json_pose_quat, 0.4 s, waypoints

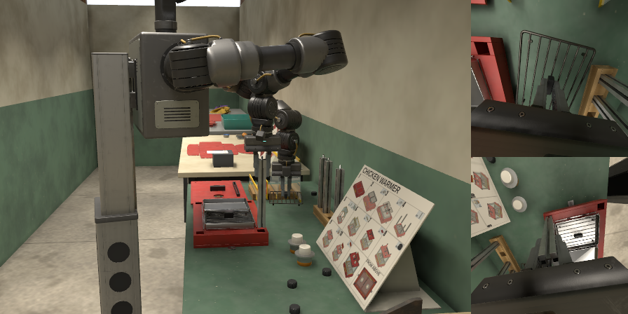R 340 -38 240, 0 0 -100, -98 21 0, 24. L 530 191 94, 1 0 -100, 92 -39 1, 11. Base. Camera -159 -1307 566, 30 93 -20, 95 -31 0
{"right": {"position": [0.340, -0.038, 0.240], "rotation": [0.001, -0.627, 0.779, 0.000], "gripper": 0.024}, "left": {"position": [0.530, 0.191, 0.094], "rotation": [0.002, 0.834, 0.551, 0.004], "gripper": 0.011}, "base": [0.000, 0.000, 0.000]}

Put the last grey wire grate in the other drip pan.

{"right": {"position": [0.339, -0.038, 0.241], "rotation": [0.001, -0.627, 0.779, -0.001], "gripper": 0.001}, "left": {"position": [0.450, 0.197, 0.147], "rotation": [-0.002, 0.941, 0.337, -0.002], "gripper": 0.000}}
